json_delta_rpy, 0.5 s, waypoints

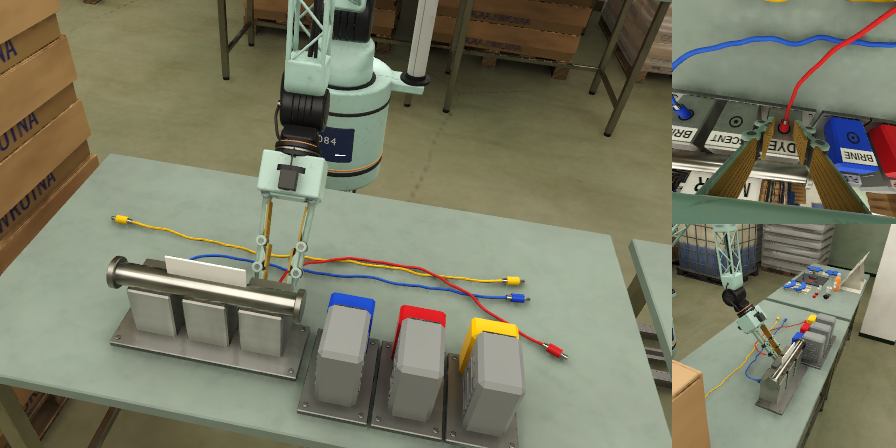R 828 13 86, 70 1 -72, -1 100 0, 38. Camera 1548 204 866, -76 -9 -65, -18 98 7

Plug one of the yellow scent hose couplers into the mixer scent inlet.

{"arm": {"position": {"x": -32.7, "y": -12.0, "z": 31.0}, "rotation": {"roll": 0.1, "pitch": -0.1, "yaw": -8.1}}}
